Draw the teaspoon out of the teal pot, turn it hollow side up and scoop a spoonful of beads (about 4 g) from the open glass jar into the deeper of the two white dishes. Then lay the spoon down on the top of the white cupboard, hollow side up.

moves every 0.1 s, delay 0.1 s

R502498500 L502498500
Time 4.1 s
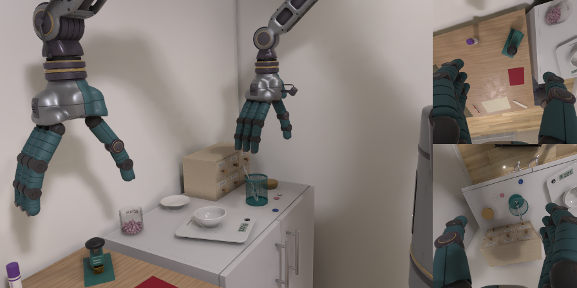C514 R546573577500600500428500430202t500381732i537616735m500616735r463616735e627416542 L424568449500600500572500569202t500620732i537383734m500383734r463383734e511418414

Li500497499r500497499
Li500483493r500483493
Li500472487r500472487
Li500462478r500462478
Li500473482r500473482
Li500481486r500481486
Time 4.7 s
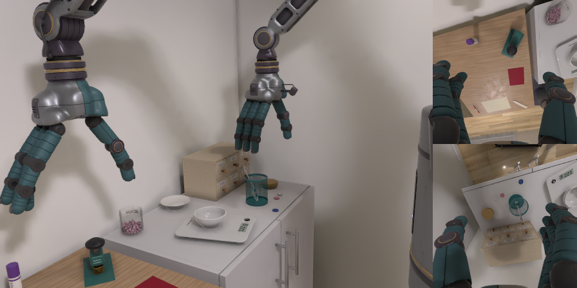C514 R547573577500600500428500430202t500381732i537616735m500616735r463616735e627416542 L424568449500600500572500569202t500620732i537350718m500383734r463350718e511418414

Li500490492r500490492
hold
Lt500499500m500501500
R502497500 L503498502501502500500t500494500m500506500
R503494501 L506498505501505500500t500488500m500512500
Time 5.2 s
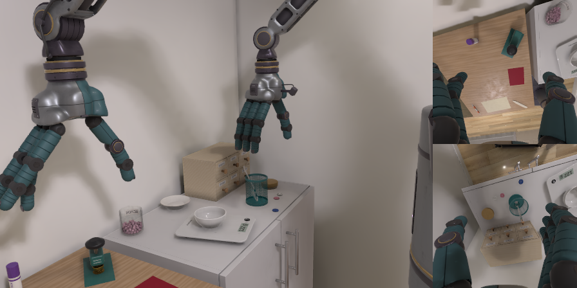C514 R547573577500600500428500430202t500381732i537616735m500616735r463616735e627416542 L424568449500600500572500569202t500619732i537337708m500383734r463337708e511418414

R505489503 L510499509502510500500t500489500m500512500
R507484505 L515500514504514500500t500490500m500511500
R509477507 L520501520505520500500t500493500m500511500
R511472509 L525501526507525501500t500494500m500511500
R513467511 L530503532508530501500t500494499m500511499
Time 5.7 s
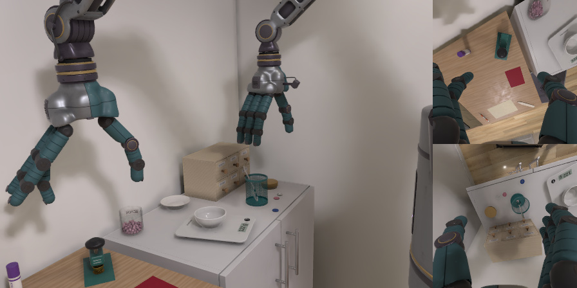C514 R549568579500600500428500430202t500381732i537616735m500616735r463616735e630413541 L429569455501600504585497552176t500605733i537338708m500401735r463338708e512416412

R514464512 L533504535509534501500t500493499m500511500
R514462512 L534504538510536502500t500492499m500512500
R515462512 L535504538511536503500t500492500m500513500
R516462513 L535504538512536504500t500491500m500512500
R515462513 L536504538512536504500t500491500m500512500
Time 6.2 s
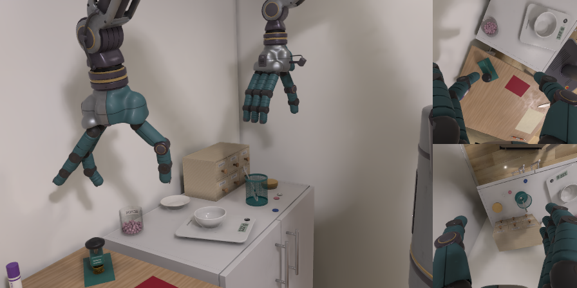C514 R555550585499600500428500430202t500381732i537616735m500616735r463616735e640405539 L445572474504598518600498493147t500594732i537338708m500419734r463338708e512415405

R515462513 L535505538513535505500t500491500m500512500
R514462513 L535506538513535507500t500491500m500512500
R514464512 L535506537514534508500t500490500m500512500
R513466511 L536505538514534509500t500489500m500512500e483524484
R512471509 L535505538514534511500t500489500m500512500
